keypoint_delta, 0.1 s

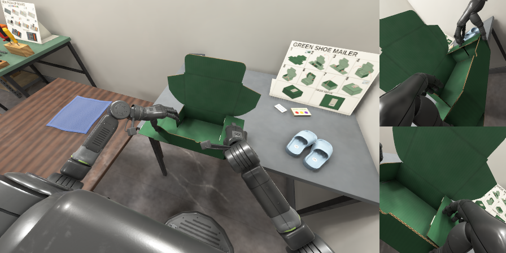R 150 535 341, 1 97 26, 23 -25 94, 85, tips 15 0 125, 20 99 125, 4 101 124, -13 91 121, -27 92 108. L -103 547 439, 33 94 13, -87 35 -35, 86, tips 16 4 124, 21 -97 125, 4 -97 125, -12 -97 122, -27 -94 107. Base. Head 20 51. Camera 625, 0 79 62, 100 1 0

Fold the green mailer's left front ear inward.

R501512504502496503495511476t500515501i500490502m500490501r500500500l500502499 L527500521500498500499504484t499499500i500500500m500499500r500500500l499497499 B500500500 E501499
